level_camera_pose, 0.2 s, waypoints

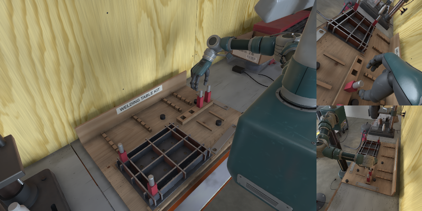R 190 564 870, 0 100 0, -80 -1 -60, 57, tips 15 11 124, 24 83 125, 6 83 125, -10 40 65, -21 40 59. Base. Camera 749, -4 62 79, 100 6 0
R548641468500600500420499440057t500500500i500500500m500500500r500500500l500500500 B500500500

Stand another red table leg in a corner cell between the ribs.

R549643469500600500420500439057t500501500l499500500
